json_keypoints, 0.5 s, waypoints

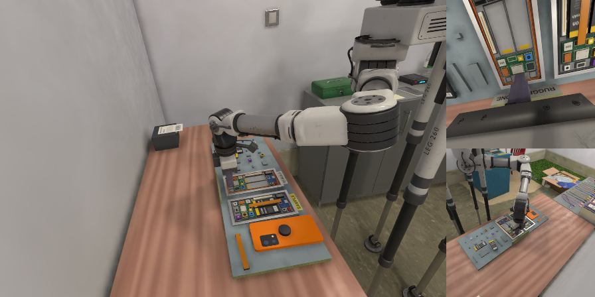R 707 38 35, 0 0 -100, 0 100 0, 0. Base. Camera 750 642 544, -5 -85 -53, -99 12 -11
{"arm": {"points": [707.5, 38.0, 155.5, 707.2, 28.1, 35.4, 707.2, 48.1, 35.5]}, "base": [0.0, 0.0, 0.000]}

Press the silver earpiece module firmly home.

{"arm": {"points": [707.4, 37.7, 131.1, 707.1, 27.8, 11.0, 707.1, 48.0, 11.1]}, "base": [0.2, 0.0, 0.000]}
